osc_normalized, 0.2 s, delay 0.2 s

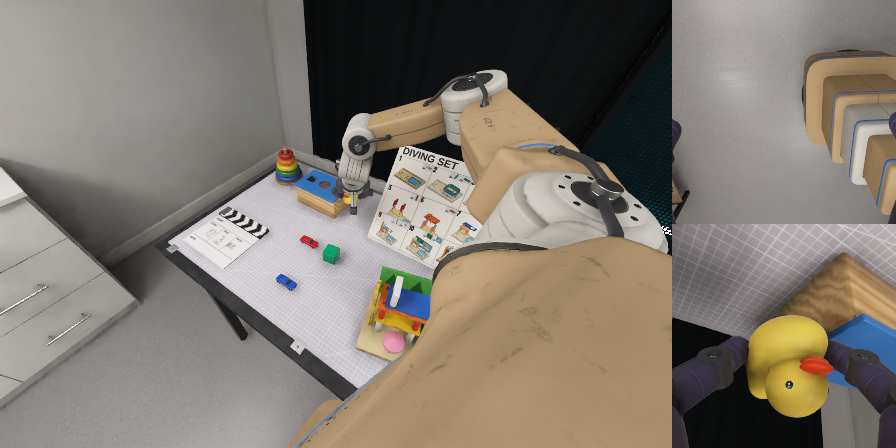R 441 -575 868, 35 -45 -82, 79 61 1, 41, tips 0 -29 146, 0 29 146. L 404 355 1135, 0 0 -100, 0 -100 0, 126, tips 0 75 146, 0 -74 147. Base. Head -50 45. Camera 74 -63 1374, 45 -54 -71, -77 -64 0

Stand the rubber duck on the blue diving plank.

[-0.050, 0.170, 0.108, 0.004, -0.007, 0.365, 0.40, 0.000, 0.000, 0.000, 0.000, 0.000, 0.000, -0.002, -0.001, 0.001, 0.000, 0.000, 0.000, -1.00, 0.000, 0.000, 0.000, 0.000, 0.000, 0.000, 0.000, 0.000, 0.000, 0.000, 0.000]
